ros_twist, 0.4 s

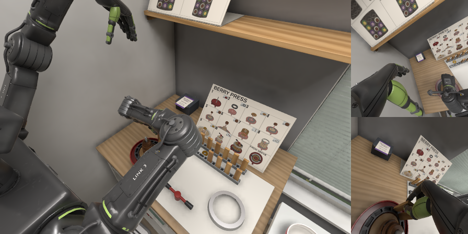R 499 -21 1034, 0 -2 -100, 88 -48 1, 0, tips 16 36 124, 16 56 125, 7 45 63, -10 43 56, -22 42 51. L 499 94 1439, -22 -3 -97, -97 -9 23, 96, tips 15 12 123, 21 -106 124, 4 -106 125, -13 -107 122, -28 -104 102. Base. Camera 107 -417 1651, 58 43 -69, 58 -81 -2

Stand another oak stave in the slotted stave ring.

right_twist: {linear: {x: -0.015, y: 0.000, z: -0.024}, angular: {x: 0.00, y: -0.03, z: 0.00}}
right_gripper: {position: 0.000}
right_thumb: {thumb_x: 0.000, thumb_y: 0.000, thumb_z: 0.000}
right_index: {index_x: 0.000, index_y: 0.000, index_z: 0.000}
right_middle: {middle_x: 0.000, middle_y: 0.000, middle_z: 0.000}
right_ring: {ring_x: 0.000, ring_y: 0.000, ring_z: 0.000}
right_little: {little_x: 0.000, little_y: 0.000, little_z: 0.000}
left_twist: {linear: {x: 0.000, y: 0.000, z: 0.000}, angular: {x: 0.00, y: 0.00, z: 0.00}}
left_gripper: {position: 0.096}
left_thumb: {thumb_x: 0.000, thumb_y: 0.000, thumb_z: 0.000}
left_index: {index_x: 0.000, index_y: 0.000, index_z: 0.000}
left_middle: {middle_x: 0.000, middle_y: 0.000, middle_z: 0.000}
left_ring: {ring_x: 0.000, ring_y: 0.000, ring_z: 0.000}
left_little: {little_x: 0.000, little_y: 0.000, little_z: 0.000}
cmd_vel: {linear: {x: 0.000, y: 0.000}, angular: {z: 0.000}}
